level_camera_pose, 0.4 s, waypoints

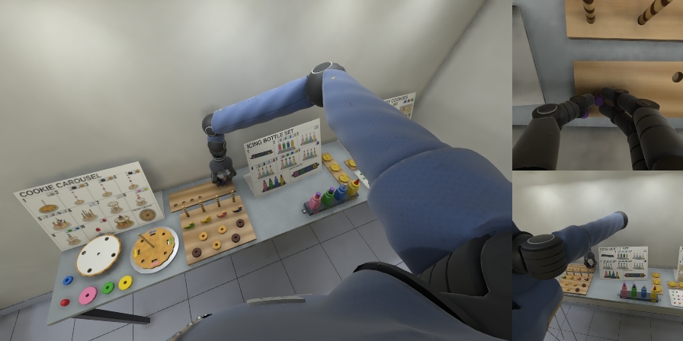R -164 848 627, 0 100 0, -94 0 -33, 8, tips 0 -17 176, 15 14 178, -15 13 178. Base. Head -15 50. Camera 884, 0 77 64, 100 0 0
R459712407500600500406500467008t500500500i500500500m500500500 B500500500 E500500

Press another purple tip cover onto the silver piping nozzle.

R459712407500600500406500467000t500505498i500496499m500497499 E501500
